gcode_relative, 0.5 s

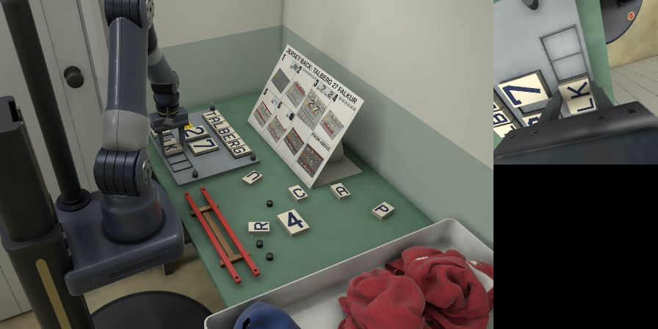R 273 308 42, 0 0 -100, -100 2 0, 55. Base. Camera -82 -910 925, 36 70 -61, 89 -46 0

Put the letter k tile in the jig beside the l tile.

G91 G1 X-0.4 Y0.2 Z-8.2 A0.0 B0.0 C0.0 S45.1
